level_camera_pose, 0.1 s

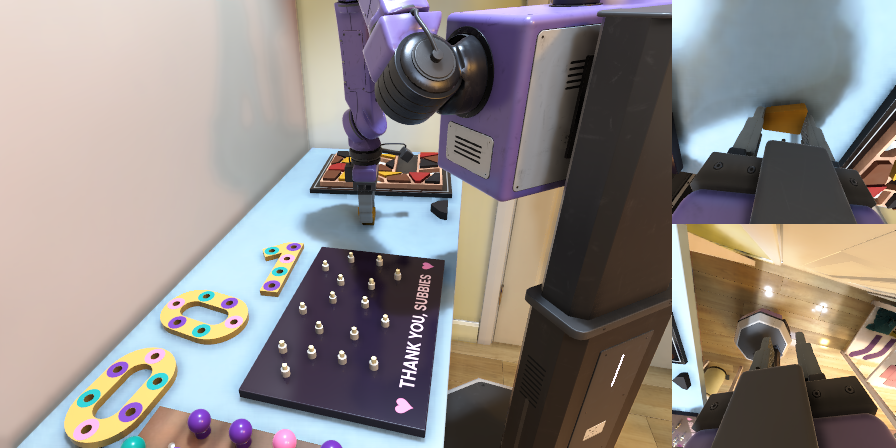R 558 330 1091, 0 100 0, 99 0 16, 33. L 47 449 861, 0 100 0, 15 0 99, 53. Base. Camera 473, -3 49 87, 100 6 0
R639583523500600500599500516033 L512612465500600500515500599053 B500500500

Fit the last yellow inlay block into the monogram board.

L513606466500600500519500598043
